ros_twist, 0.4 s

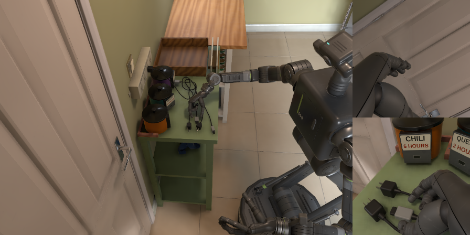R 454 -376 880, 12 66 -74, 98 -18 0, 20, tips 15 22 125, 15 71 126, 6 43 74, -10 40 66, -22 39 60. L 476 300 1141, 55 -82 16, -83 -56 -2, 96, tips 15 12 123, 21 -106 124, 4 -106 125, -13 -107 122, -28 -104 102. Base. Camera 675 698 2056, -7 -68 -73, -98 18 -7

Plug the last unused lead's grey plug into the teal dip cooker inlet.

right_twist: {linear: {x: 0.001, y: 0.008, z: -0.023}, angular: {x: 0.00, y: 0.00, z: 0.00}}
right_gripper: {position: 0.021}
right_thumb: {thumb_x: 0.000, thumb_y: 0.000, thumb_z: 0.000}
right_index: {index_x: 0.000, index_y: 0.000, index_z: 0.000}
right_middle: {middle_x: 0.000, middle_y: 0.000, middle_z: 0.000}
right_ring: {ring_x: 0.000, ring_y: 0.000, ring_z: 0.000}
right_little: {little_x: 0.000, little_y: 0.000, little_z: 0.000}
left_twist: {linear: {x: 0.000, y: 0.000, z: 0.000}, angular: {x: 0.00, y: 0.00, z: 0.00}}
left_gripper: {position: 0.096}
left_thumb: {thumb_x: 0.000, thumb_y: 0.000, thumb_z: 0.000}
left_index: {index_x: 0.000, index_y: 0.000, index_z: 0.000}
left_middle: {middle_x: 0.000, middle_y: 0.000, middle_z: 0.000}
left_ring: {ring_x: 0.000, ring_y: 0.000, ring_z: 0.000}
left_little: {little_x: 0.000, little_y: 0.000, little_z: 0.000}
cmd_vel: {linear: {x: 0.000, y: 0.000}, angular: {z: 0.000}}
